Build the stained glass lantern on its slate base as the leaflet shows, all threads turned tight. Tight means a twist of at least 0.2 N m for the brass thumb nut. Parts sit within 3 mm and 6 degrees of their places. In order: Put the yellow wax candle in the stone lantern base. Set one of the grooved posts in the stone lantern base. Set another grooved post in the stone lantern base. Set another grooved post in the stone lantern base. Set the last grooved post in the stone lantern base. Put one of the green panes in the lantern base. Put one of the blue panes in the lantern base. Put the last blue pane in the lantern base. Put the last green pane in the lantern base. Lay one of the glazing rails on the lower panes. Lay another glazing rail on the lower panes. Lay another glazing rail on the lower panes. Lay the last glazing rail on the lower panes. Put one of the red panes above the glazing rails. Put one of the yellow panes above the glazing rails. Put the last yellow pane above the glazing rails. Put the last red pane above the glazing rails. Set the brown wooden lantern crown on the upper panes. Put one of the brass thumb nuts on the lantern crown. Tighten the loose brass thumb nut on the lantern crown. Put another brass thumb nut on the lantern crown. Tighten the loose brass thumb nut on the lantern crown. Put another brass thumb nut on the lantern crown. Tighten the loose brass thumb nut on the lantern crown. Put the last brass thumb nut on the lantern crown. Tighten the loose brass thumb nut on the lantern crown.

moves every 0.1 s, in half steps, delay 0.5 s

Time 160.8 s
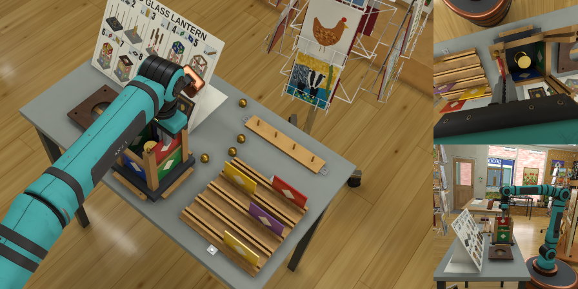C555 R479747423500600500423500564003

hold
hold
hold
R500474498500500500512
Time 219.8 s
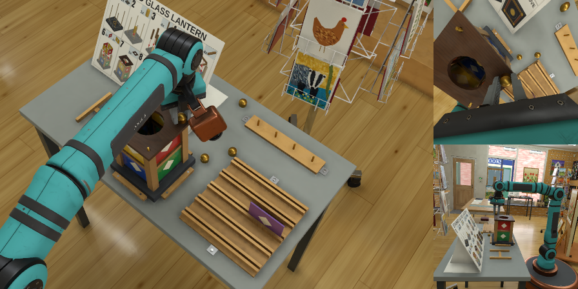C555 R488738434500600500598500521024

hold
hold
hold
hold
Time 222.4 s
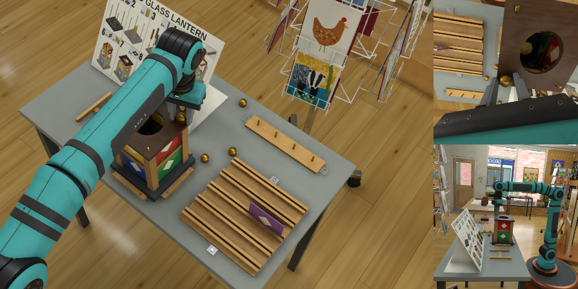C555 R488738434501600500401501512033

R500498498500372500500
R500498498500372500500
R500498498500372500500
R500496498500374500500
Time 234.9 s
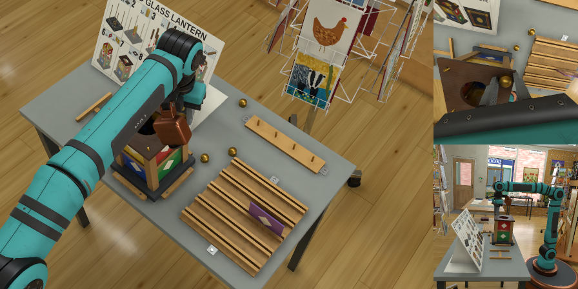C555 R488738434500600500596500472033

R500498498500374500500
R498498499500372500500
R498498499500372500500
R497498497500372500500
R499498496502374500500
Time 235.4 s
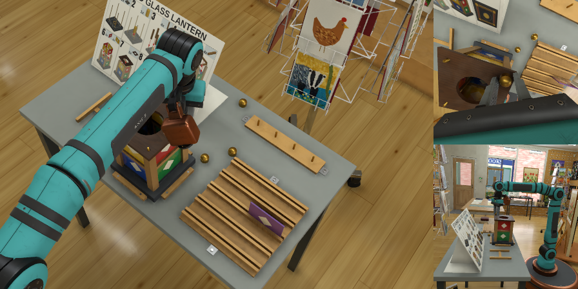C555 R488738434500600500600500507033

R500498498502374500500
R500498498502374500500
R500498498500372500500
R500498498500372500500
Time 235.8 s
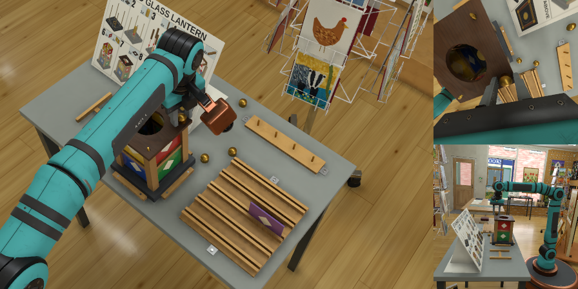C555 R488738434500600500563501577033

R500498498502372500500
R500498498502374500500
R499496496502374500500
R500496498500374500500
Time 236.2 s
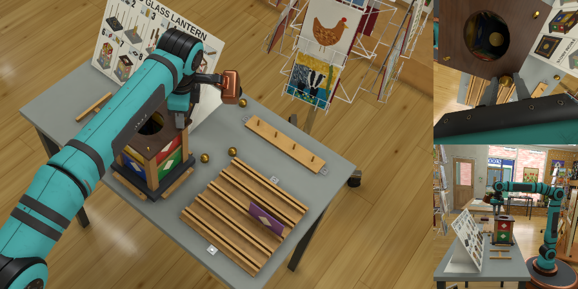C555 R488738434500600500488500599033

R500498498500386500500
R500498498500426500500
R500498498500468502467
hold
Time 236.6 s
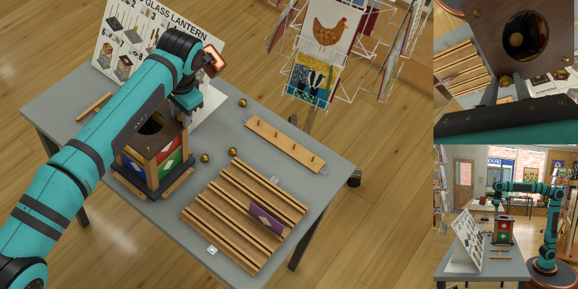C555 R488738434500600500419500559033

hold
R500498498500502500500
hold
hold
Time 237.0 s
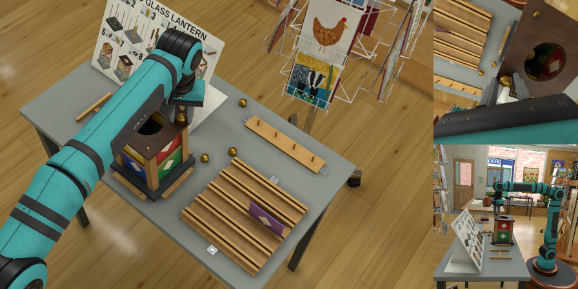C555 R488738434501600500400501501033

R500498498500542500500
R500498498500584500500
R500498498500612500500
R500498498500616500500
R500498498500616500500
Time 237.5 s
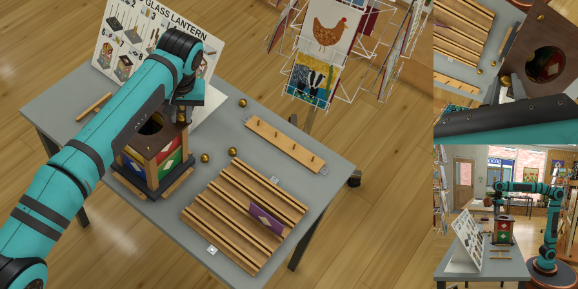C555 R488738434500600500400500500025

R500498498500616498500
R500498498500616498500
R500498498500616498500
R500498498500616500500
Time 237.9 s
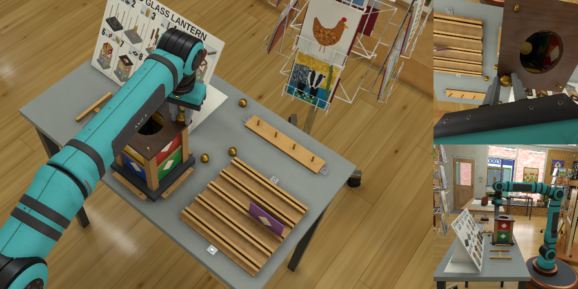C555 R488738434500600500413500549025

R500498498500614500500
R500498498500608500500
R500498498500598500500
R500498498498592500500
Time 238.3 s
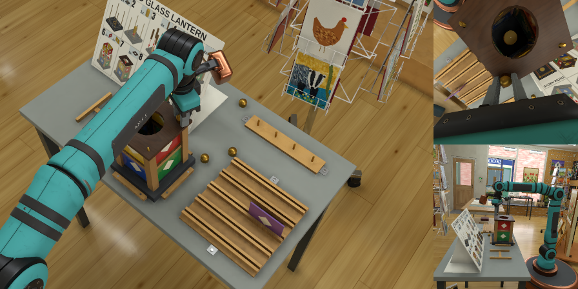C555 R488738434500600500469500595025

R500498498498590500500
R500498498500592500500
R500498498500586500500
R500498498500560500500
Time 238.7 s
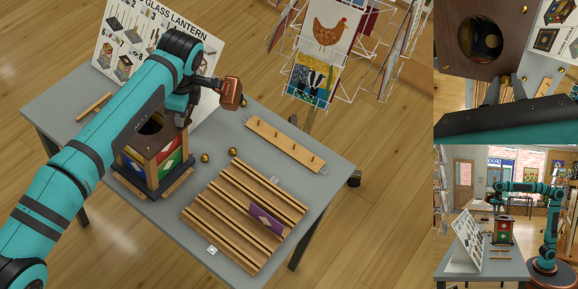C555 R488738434500600501539500592024

hold
hold
hold
R500498498500532500500
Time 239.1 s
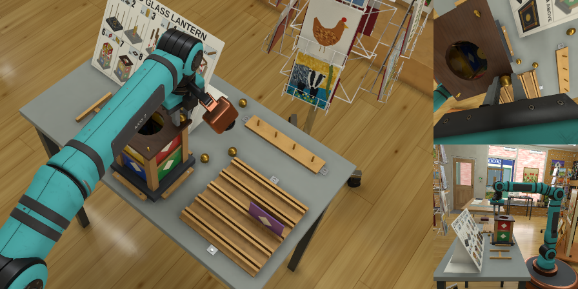C555 R488738434500600500583500556024

R500498498500556500500
R500498498500552500500
hold
hold
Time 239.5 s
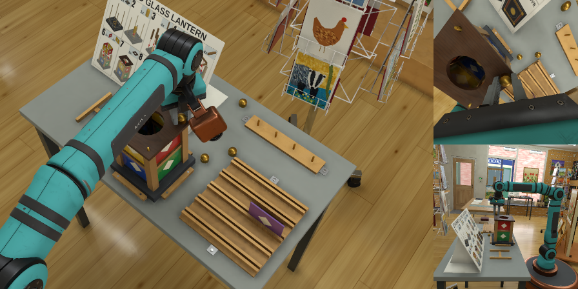C555 R488738434500600500592500540024

hold
R500498498500502500510
R500498498500502500508
hold
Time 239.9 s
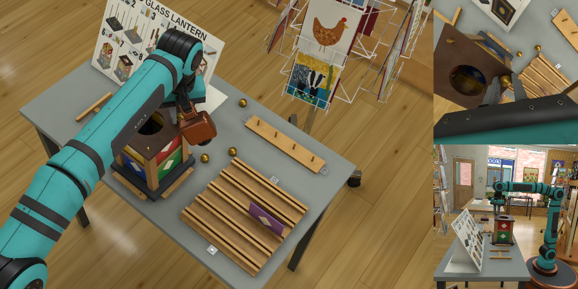C555 R488738434500600500599500515026

hold
hold
hold
R500478498
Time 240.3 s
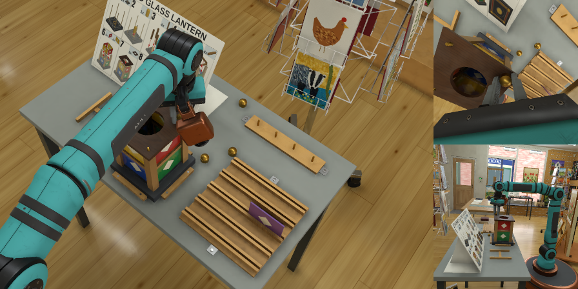C555 R488738434500600500599500514035

R500454498500498500500
R502418500500492500500
R511400501500484500500
R542424510500472500500
R577470520500462500500
R601530526500460500500
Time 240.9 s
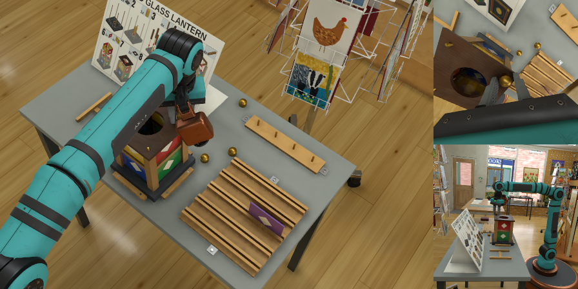C555 R488736434500600500599500514033

R606568527500464500505
R595592524502468500500
R586602522502468500500
R572614517501466498500
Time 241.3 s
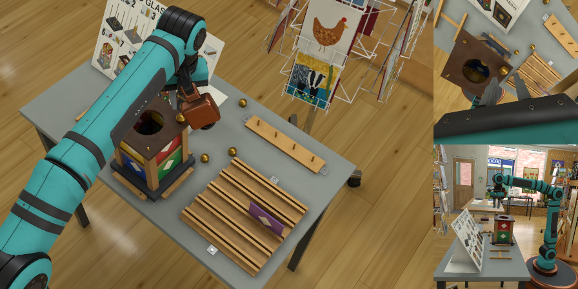C555 R492722435500600500597500526033

R562622516500466498500
R546630511500468498500
R535632508500468500500
R519632503502470500500
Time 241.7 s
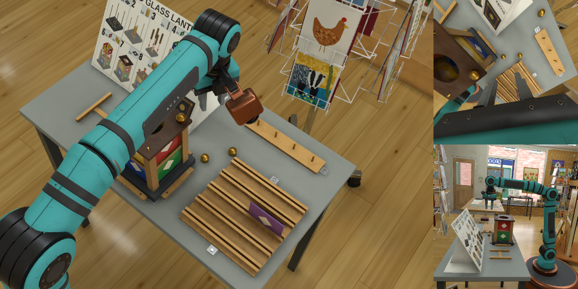C555 R511734441499600500588501547038

R510624500501472498500
R504602499501478498500
R500572500500486498500
R500536498
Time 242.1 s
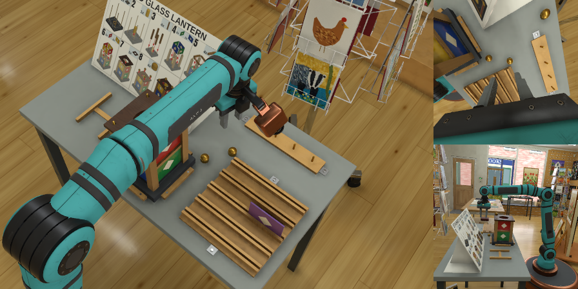C555 R522757444499600500576501565038

R498514499
R500500498502500500500
hold
hold
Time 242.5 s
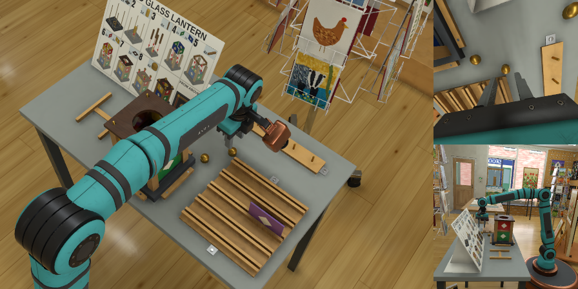C555 R524779444500600500564500577038

R498516499
R498534499
R498542499
R500534498
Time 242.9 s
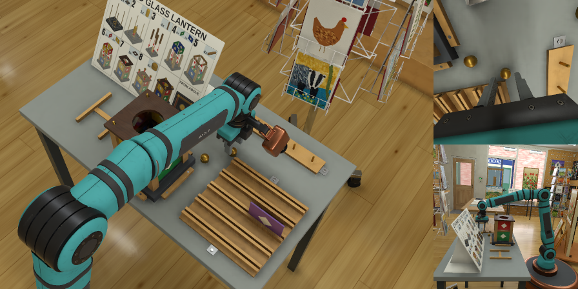C555 R524782444500600500563500578038

R500518498
hold
R498500499
R498498499500498500462
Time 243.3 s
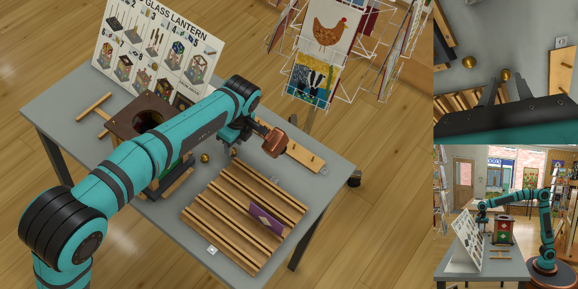C555 R524786444500600500563500578038

hold
hold
hold
hold
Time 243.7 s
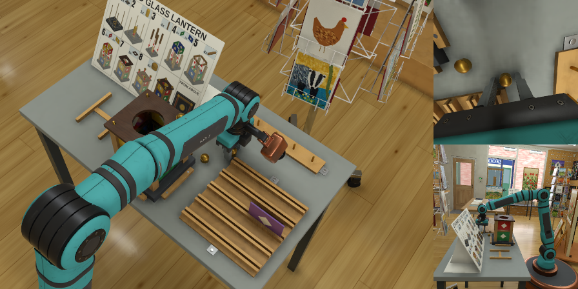C555 R524790444500600500563500578038

hold
R500476498
R500450498
R497410497
R493382496500496500500
R483362490500486500500
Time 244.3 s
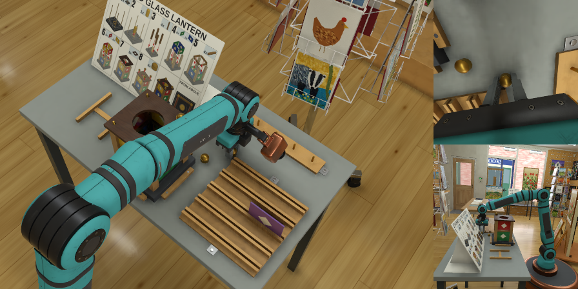C555 R524790444500600500562500578024

R471358483500474500500
R456362472500458500500
R441370463500446500500
R425380455500432500500
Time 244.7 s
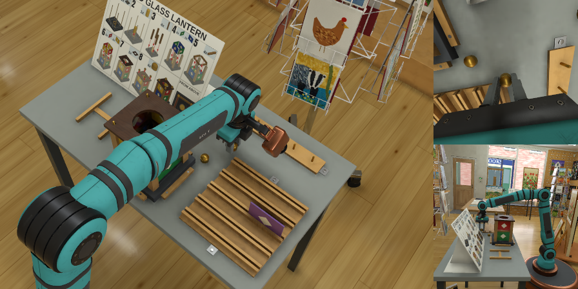C555 R523777444500600500562500578024

R413390450500422500500
R405400443500412500500
R400408438500408500500
R398412437499406502500
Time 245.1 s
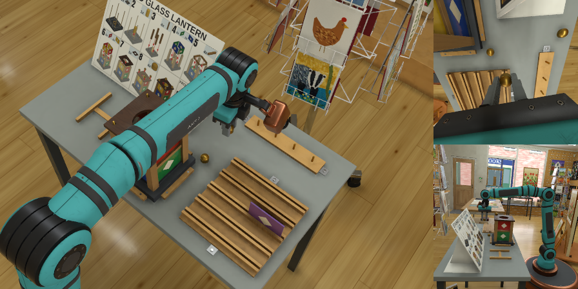C555 R517752440500600500542500591024

R398414437499406502500
R398422439499402502500
R403436440500396502500
R412468446500392502500
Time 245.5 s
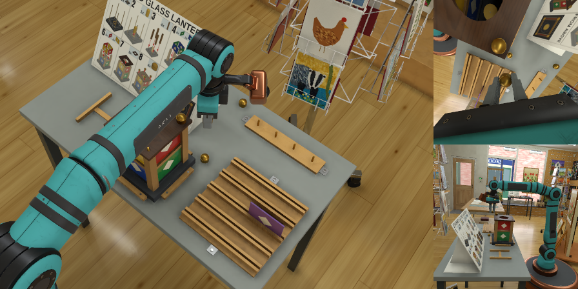C555 R500733430501600500490500599024

R427502454500390502500
R447546468500392502500
R464574478500398500500
R480582486500422500500
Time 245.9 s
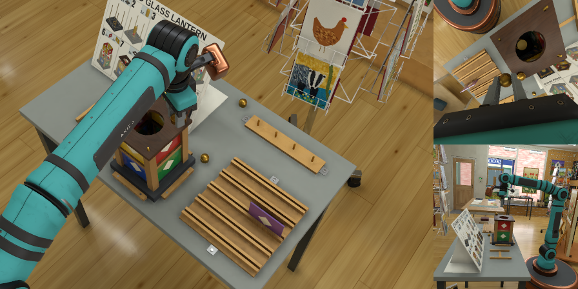C555 R481719419500600500433500574024

R490568492500448500500
R497540497500474502500
hold
R500502498
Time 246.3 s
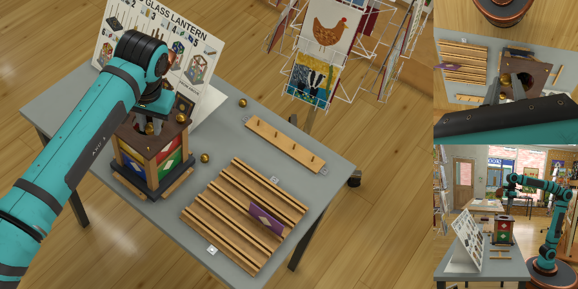C555 R471724412500600500401500515024

hold
hold
hold
R498504500
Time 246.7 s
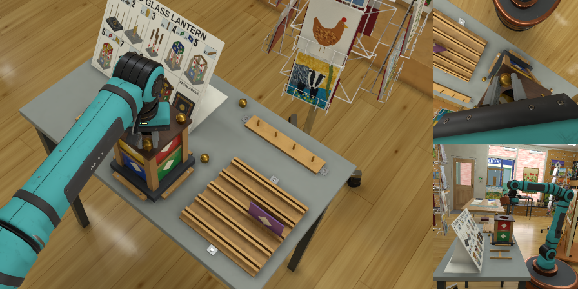C555 R469734412500600500400500491024

R498510500
R498512500
R498512499
R498510499
R500510498
R500506498
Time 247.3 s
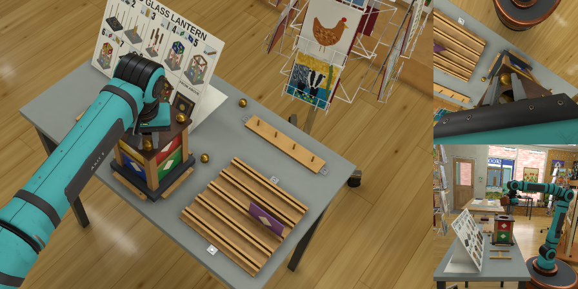C555 R469734412500600500400500491024

hold
hold
R500500498500546500500
R500500498500592500500
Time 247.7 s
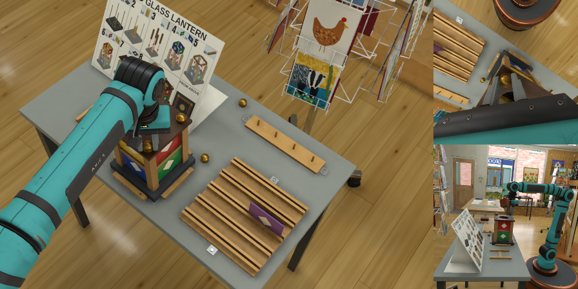C555 R469737412500600500400500491024

R500500498500624500500
R500500498500628500500
R500500498500630498500
R500500498500630498500
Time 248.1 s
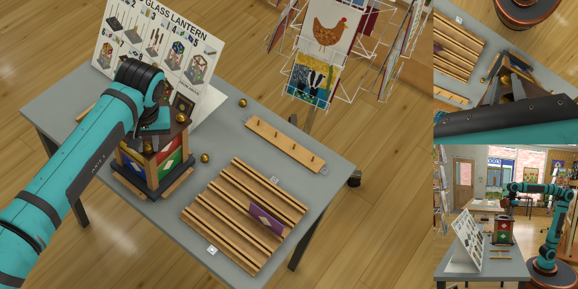C555 R469737412500600500400500492024

R500500498500630500500
R498498499500628500500
R498498499500628500500
R498498499500628500500
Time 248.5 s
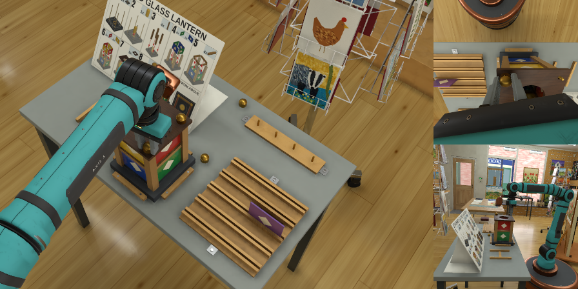C555 R469738412499600500422499562024

R498498499500628500500
R498498499498628500500
R498498499498628500500
R498496499500630500500
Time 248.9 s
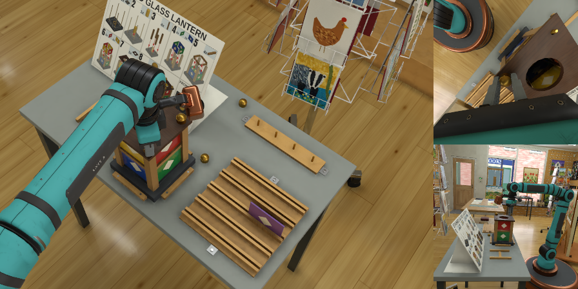C555 R469738412500600500493500600024

R498496499500630500500
R498496499500630500500
R498496499500614502500
R498496499500574502500
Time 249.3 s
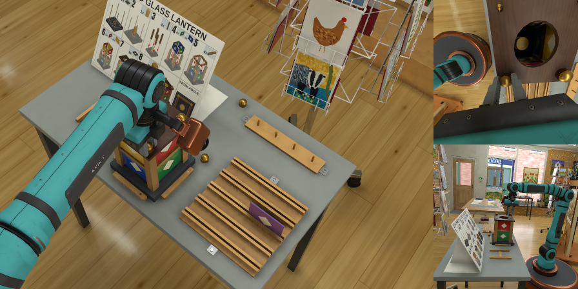C555 R469738412500600500568500573024

R498496499500532502510
R500496498500506500509
hold
hold
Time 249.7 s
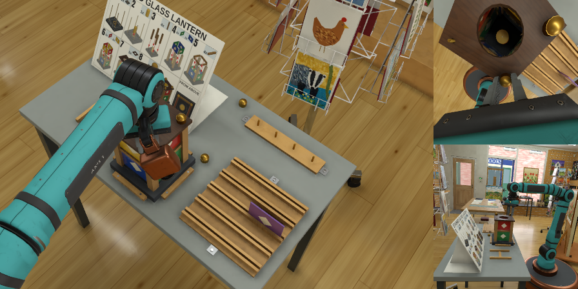C555 R469738412501600500600499500024

hold
hold
R498498499500456500500
R498498499500410500500
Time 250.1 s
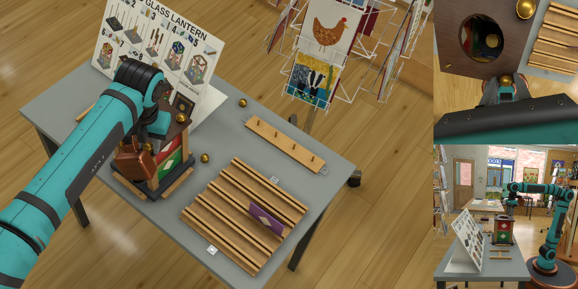C555 R469737412500600500597500477033

R498498499500378500500
R500498498500372500500
R500498498500372500500
R500498498500372500500
R500498498502372500500
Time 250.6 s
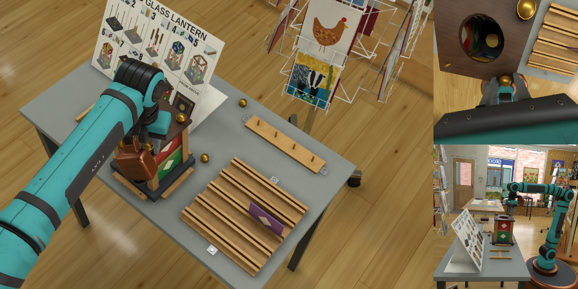C555 R469737412500600500600500492033

R500498498502372500500
R500498498502372500500
R498498499500374500500
R498498499500374500500
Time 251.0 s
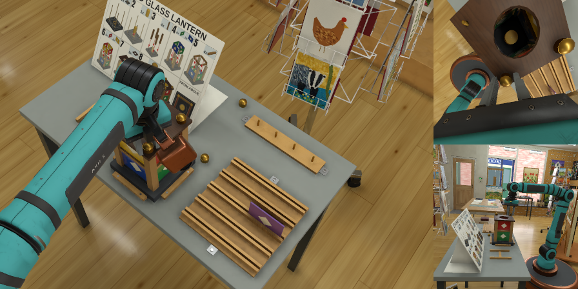C555 R469737412500600500574500567033

R500498498502374500500
R500498498502372500500
R500498498502372500500
R500498498500372500500
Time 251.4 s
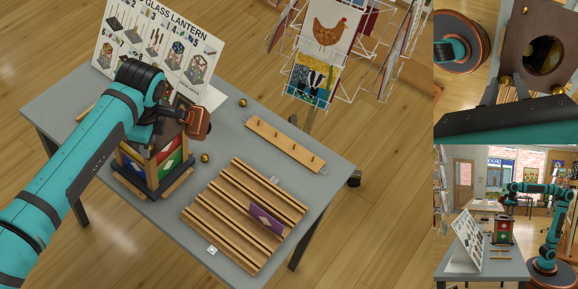C555 R469737412500600500502500600033

R500498498500374500500
R500498498500374500500
R500498498500372500500
R500498498500372502500
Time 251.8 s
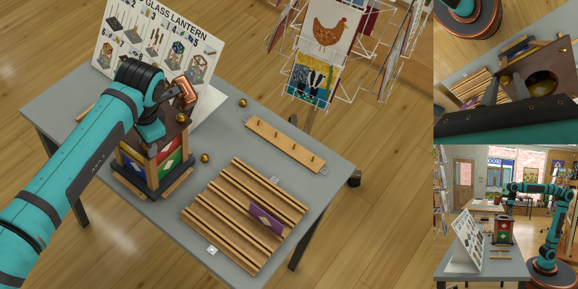C555 R469737412500600500429500570033

R500498498500372502500
R500498498500374502500
R500498498500374500500
R500498498500372500500
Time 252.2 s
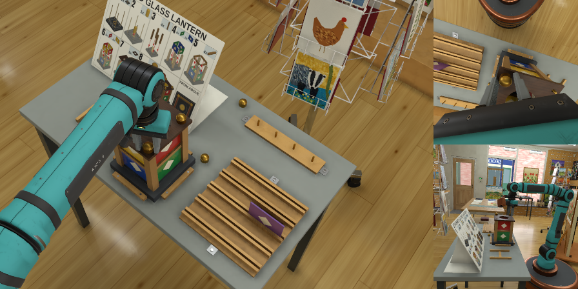C555 R469737412501600500400501497033

R498498499500372500500
R498498499500372500500
R500498498500374500500
R500498498500374500500
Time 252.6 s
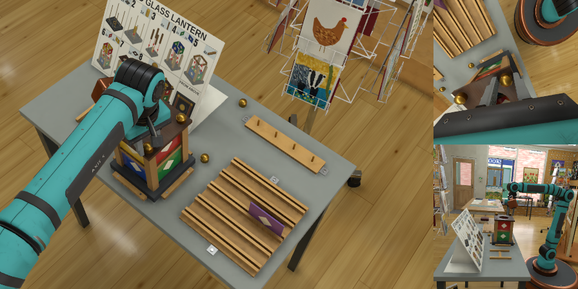C555 R469737412500600500434500425033

R500498498500374498500
R498498499500392498500
R500498498500434498500
R500498498498476500467
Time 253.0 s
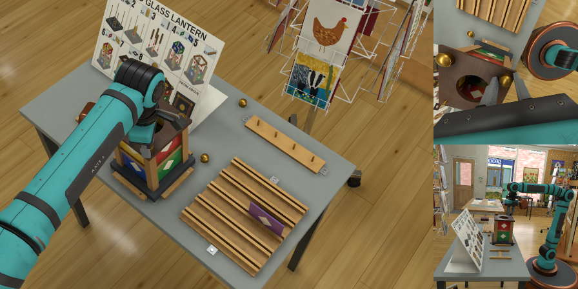C555 R469737412500600501510501400033

hold
R498498499500502500500
hold
hold
